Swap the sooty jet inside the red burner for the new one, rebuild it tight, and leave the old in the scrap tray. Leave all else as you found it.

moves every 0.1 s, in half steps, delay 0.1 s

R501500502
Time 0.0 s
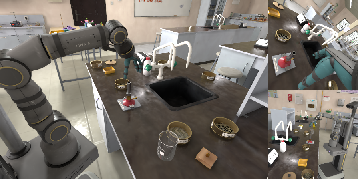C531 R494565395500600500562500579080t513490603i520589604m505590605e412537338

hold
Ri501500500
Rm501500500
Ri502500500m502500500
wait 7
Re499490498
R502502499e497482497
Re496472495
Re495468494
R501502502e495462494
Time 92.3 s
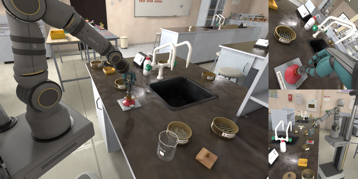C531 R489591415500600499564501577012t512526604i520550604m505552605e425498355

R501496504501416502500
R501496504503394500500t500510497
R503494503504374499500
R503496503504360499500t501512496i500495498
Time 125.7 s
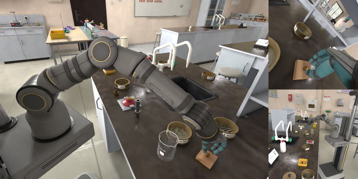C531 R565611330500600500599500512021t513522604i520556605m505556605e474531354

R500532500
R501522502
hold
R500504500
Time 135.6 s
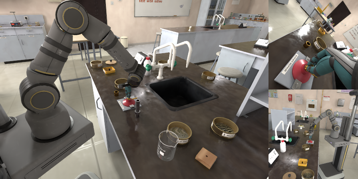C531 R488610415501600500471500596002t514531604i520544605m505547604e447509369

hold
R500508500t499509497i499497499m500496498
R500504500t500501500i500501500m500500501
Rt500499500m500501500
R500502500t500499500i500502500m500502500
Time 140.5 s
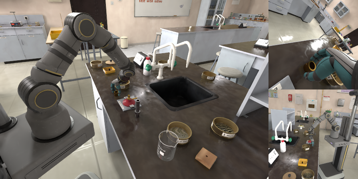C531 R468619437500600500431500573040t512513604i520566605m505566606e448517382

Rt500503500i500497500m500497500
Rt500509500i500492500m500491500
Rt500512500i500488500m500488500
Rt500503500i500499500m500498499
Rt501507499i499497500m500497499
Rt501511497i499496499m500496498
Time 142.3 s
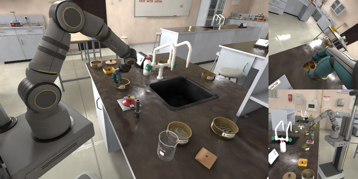C531 R472600432501600500437500577021t513523604i521557605m506556605e442508373

R574498423498516501500
R569500429500518500500
R558502441500516500500
R539510459500516500500
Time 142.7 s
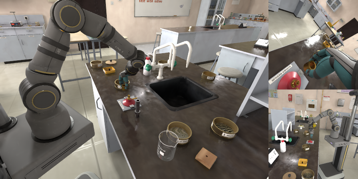C531 R483598421500600500444500583021t513523604i521557605m506556605e444508369

R525516474498514501500
R513516487
R506510495500506500500
hold
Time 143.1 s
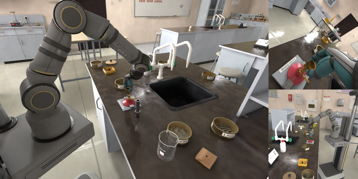C531 R488600416500600500451500587021t513523604i521557605m506556605e446508368

hold
hold
R502508499
R502518499
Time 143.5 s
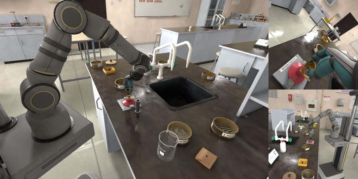C531 R489601416500600500452500588021t513523604i521557605m506556605e446508368

R502528499
R503532500
R503528500
R502524499
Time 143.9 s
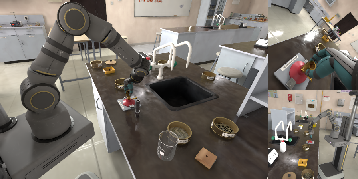C531 R489605415500600500452500588021t513523604i521557605m506556605e448509369

R500520500
R500518500
R500516500
R500516500
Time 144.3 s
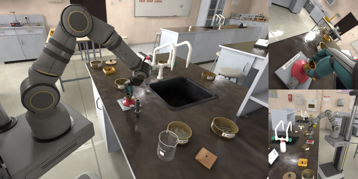C531 R489609415500600500452500588021t513523604i521557605m506556605e450511370

hold
R500506500
hold
hold
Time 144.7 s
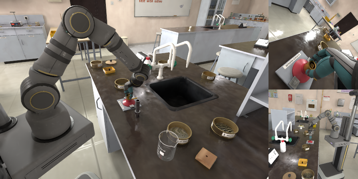C531 R489610415500600500452500588021t513523604i521557605m506556605e451512371

Rt501506499i499497500m500497500
Rt501500500i500500501m500499500
Rt500499500i500501500m500501500
R502498499t500498500i500502500m500502500
R502486499t500498500m500503500
R502468499t500498500i500503500m500503500
R500444500t500493500i500507500m500506500
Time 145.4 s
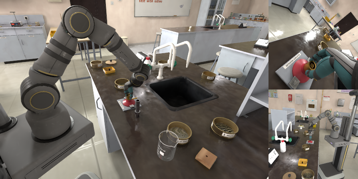C531 R489609415500600500452500588026t512520604i520559606m506559605e450511370

R500426500i500506500m500506500
R503414495
R507414486
R516428469
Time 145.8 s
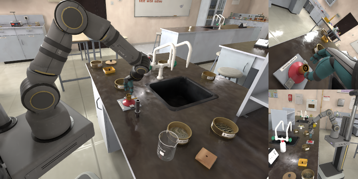C531 R489598415500600500452500588039t512514604i520565606m506565605e445507367

R526448450
R535470426
R544484409e510500487
R546494399
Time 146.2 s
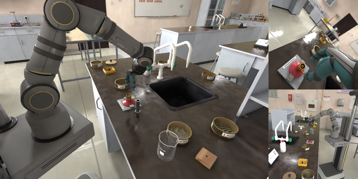C531 R493590407500600500452500588039t512514604i520565606m506565605e444505363

R544498403
R538500418
R530500439
R518500462
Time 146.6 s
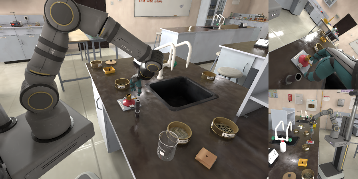C531 R499590393500600500452500588039t512514604i520565606m506565605e446506362

hold
hold
hold
hold
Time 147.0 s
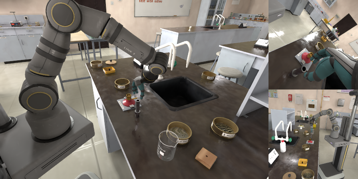C531 R501590388500600500452500588039t512514604i520565606m506565605e448507361

R500510500t500503500i500497500m500497500
R500520500i499498500m500499500
R499536498t501507499i499496499m500497499
R499546498t501500500i500499500m500499500
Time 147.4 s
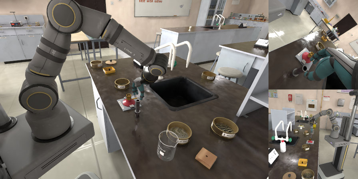C531 R501591388500600500452500588035t512516604i520564606m506564605e448507361

R497550497t500503500i500497500m500498500
R499548498t500500501i500499500
R500542500t500502500
R500536500t500507499i500496499m500496499
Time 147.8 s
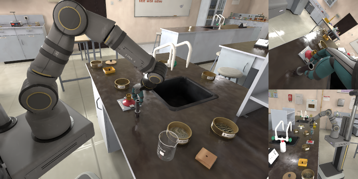C531 R501599388500600500452500588030t513518604i520561605m506562605e451509362

Rt500499500i500499500m500499500
R500512500t500498500
Ri500502501
hold
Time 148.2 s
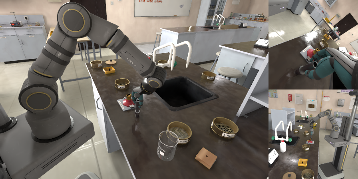C531 R501603388500600500452500588028t513519604i520560605m506560605e453510363

hold
Rt500502500i500497499m500498500
Rt500508500i500491499m500492500
Ri500493500m500493500
Rt500504500i500498500m500499500
Rt499500500i500499500m500499500
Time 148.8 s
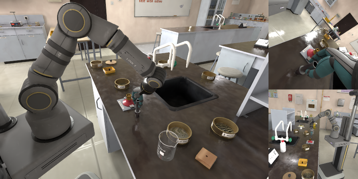C531 R501603388500600500452500588018t513523604i520554605m506555605e453510363

Rt500503500i500495500m500495500
Ri500496500m500495500
Rt500504500i500496500m500495500
Rt500505499i500499499m499499499
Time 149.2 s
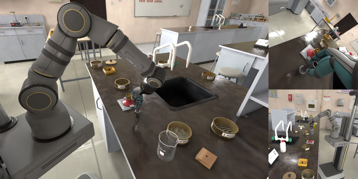C531 R501603388500600500452500588014t513525605i520552606m506552605e453510363

Rt501511496i499496498m499497498
R500498500t502517494i499494497m499494496
R500488500t502515495i499493498m500494497
R500474500t501514495i499491497m500493497
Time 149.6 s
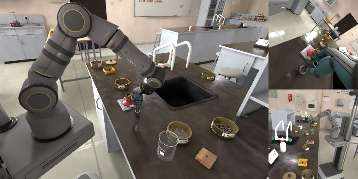C531 R501603388500600500452500588012t513527604i520552605m505552605e453510363

R501456502
R500442503500498500500
R498428504500490500500i498492498
R498422507500480500500
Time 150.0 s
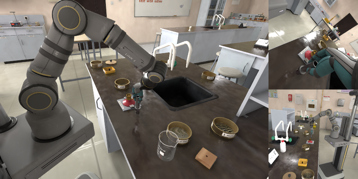C531 R501596388500600500452500588011t513527604i521551605m505552605e450508362

R493428516500468500500
R488442529500460500500
R480460545500456500500
R474474559500454500500
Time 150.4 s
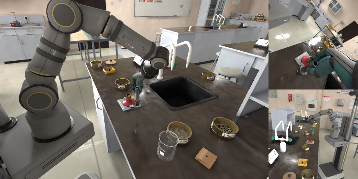C531 R499585392501600500435500576011t513527604i520552605m505552605e448507362

R468486574498454501500
R464494582500454500500
R463498586500454500500
R463500583501454502500
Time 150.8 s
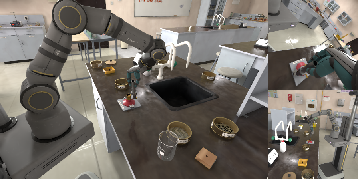C531 R494583402501600499420501560011t513527604i520552605m505552605e448508365

R468500571501454502500
R475502557501454502500
R484510540500456500500
R491514523500462500500
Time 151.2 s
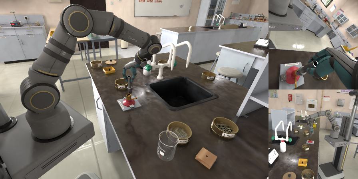C531 R489583413500600500407500538011t513527604i520552605m505552605e450511371

R495514512500472500500
R498508504
hold
hold
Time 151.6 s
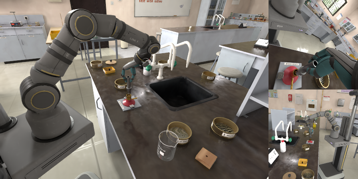C531 R488585416500600500403500524011t513527604i520552605m505552605e452514374

hold
R489502499497500484500
R476506499493500470500i498491497
R466510503490500456500
R464514504490500454500
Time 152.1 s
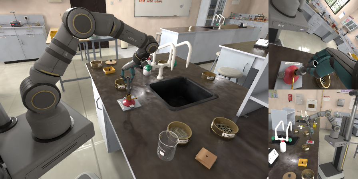C531 R487586416509600498403510523011t513527604i520552605m505552605e446510373

R474514503492500465500
R484514503
R494510502498500491500
R496506501
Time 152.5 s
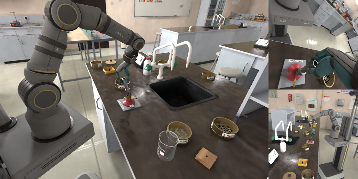C531 R483588416527596494407528522011t513527604i520552605m505552605e440506371

R494502502
R491502502
R494502502
R500504500500500503500
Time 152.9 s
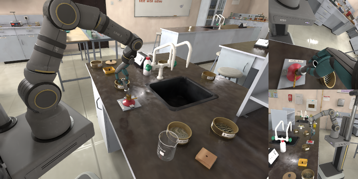C531 R482589416528596493407529522011t513527604i520552605m505552605e439506371

R513502497503500516500
R529500494507500530500e545528522
R542500491510500544500
R545500491513500547500
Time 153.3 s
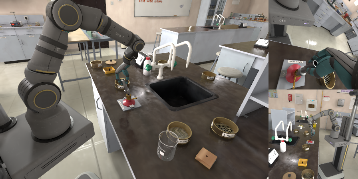C531 R483589416522597494405522523011t513527604i520552605m505552605e442507372

R535502495511500535500
R520500496
hold
hold
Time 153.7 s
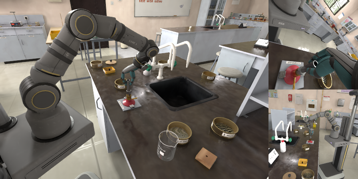C531 R488590415501600500403501523011t513527604i520552605m505552605e452514375

Rt500513496m500494498
hold
R500500500
R501506502498502501500
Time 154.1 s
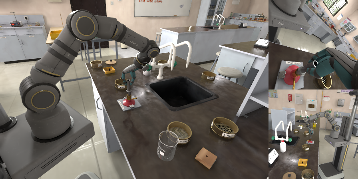C531 R488590415500600501403500523012t512527604i520551605m505552605e452514375

R501510502498506501500
R501512502500518500500
R501512502500530500500
R500510500500540500500
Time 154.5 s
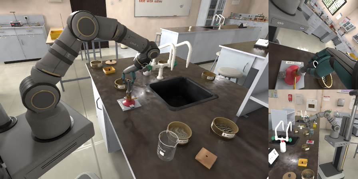C531 R489591416500600500404500526012t511527604i520551605m505552605e452515375

R502510499500544500500t503514496
R502508499500534500500
hold
hold
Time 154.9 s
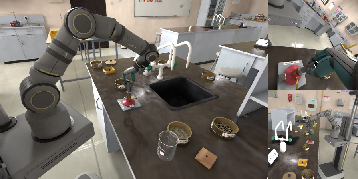C531 R488592416500600500412500548012t511527604i520550605m505552605e451512373

hold
hold
R500504500500516500500
R500504500500532500500t505515495
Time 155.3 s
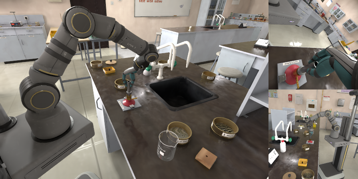C531 R489592416500600500413500549011t511527604i520550605m505552605e451512373

R500504500500558500500
R500500503500580500500
R501502502500604500500
R501500502498622501500
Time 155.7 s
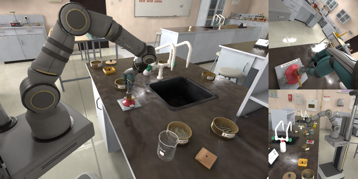C531 R489593416500600500428500570012t513526604i520550605m505551605e447509370

R501500502498632501500
R501502502500638500500
R501502502500640500500
R503502500500636500500
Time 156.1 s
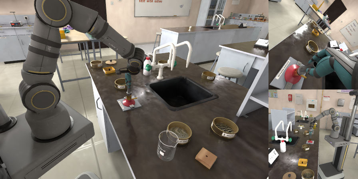C531 R489593416500600499489501599012t513526604i520550605m505550604e437502362

R503502500500610500500
R503502500502580499500
R503500500502558499500
R503502500500546500500
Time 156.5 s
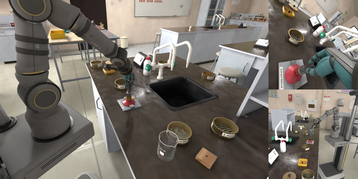C531 R489593415499600499551501586012t513526604i520550605m505551605e427499356

R501502502499542498500
R501502502499542498500t501515495
R501502502500542500500
R501502502500542500500
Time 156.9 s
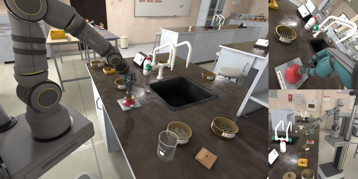C531 R489593415500600499571501571012t513526604i520551605m505551605e425498355

R503502500500544500500
R503502500499546498500
R506500500499546498500
R506500500497548497500
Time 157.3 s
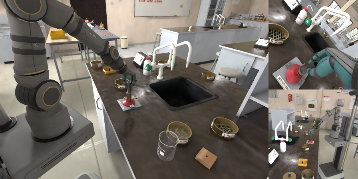C531 R488593416499600500585501552011t511527604i520551605m505552605e424498356

R506500500497558497500
R504502499499584498500
R506502498499610498500
R506500498499628498500t504515495i498491497
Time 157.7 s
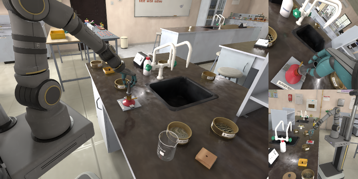C531 R489593416499600501597501523012t511527604i520550605m505552605e424499359

R504500499497638497500
R503500497496640498500e512544608
R500502497497640500500
R500502497497640500500
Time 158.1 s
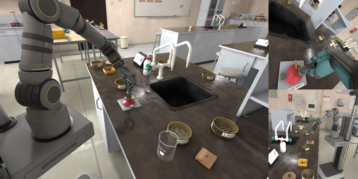C531 R489593416500600501589501454012t512525604i519549605m505550604e425503372

R499502498497640500500
R500502500498640501500
R500502500498640501500
R500502500498640501500
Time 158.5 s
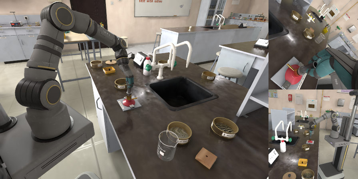C531 R489593415501600501532501405012t512526604i519550605m505550604e430512387

R500502500498640501500
R500500500500640503500
R500500500498624504500
R500500500498584504500
